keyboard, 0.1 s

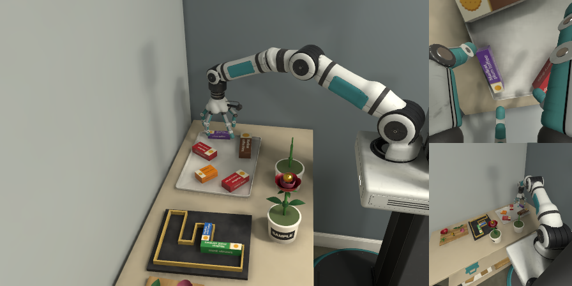R -8 924 1460, 0 100 0, -98 0 -20, 118, tips 0 -67 147, 112 -36 130, 40 54 147, -40 54 147, -111 -36 131. Base. Camera 1001, -2 57 82, 100 3 0

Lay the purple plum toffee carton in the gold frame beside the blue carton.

> f9
